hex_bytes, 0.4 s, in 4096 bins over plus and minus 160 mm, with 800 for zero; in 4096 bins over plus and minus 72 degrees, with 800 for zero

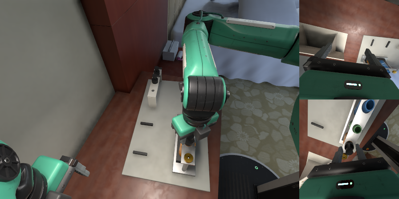R 93 445 203, 1 100 1, 92 -1 39, 42. L -191 353 25, 0 100 0, 26 0 97, 110. Camera 1414, -6 78 63, 100 7 0

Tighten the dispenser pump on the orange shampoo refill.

7FC80D8BF8047FC7C6FB7801801800800800800000
